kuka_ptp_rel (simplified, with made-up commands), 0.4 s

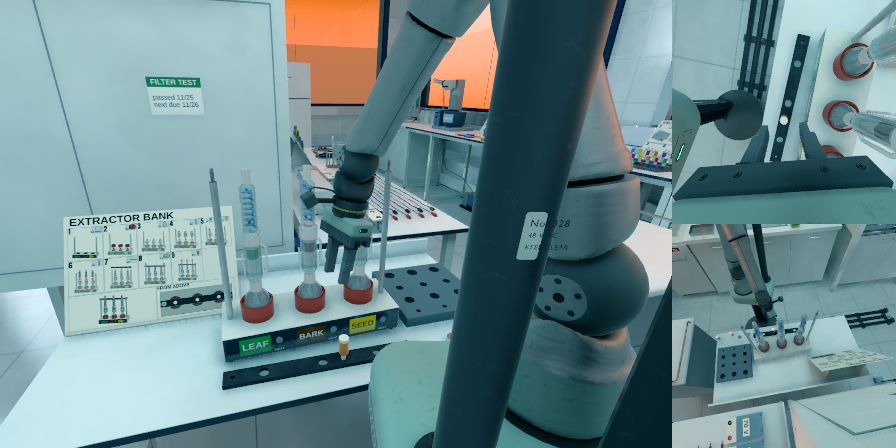R joints -38 15 0 131 21 34 -100, 303 267 237, -11 17 -98, 85 52 -1, 43. Torso joints 567. Base. Camera -281 272 569, 93 0 -36, 0 -100 1

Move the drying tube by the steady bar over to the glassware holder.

PTP_REL {A1 5.42, A2 10.19, A3 3.92, A4 6.21, A5 10.53, A6 -18.86, A7 4.25}
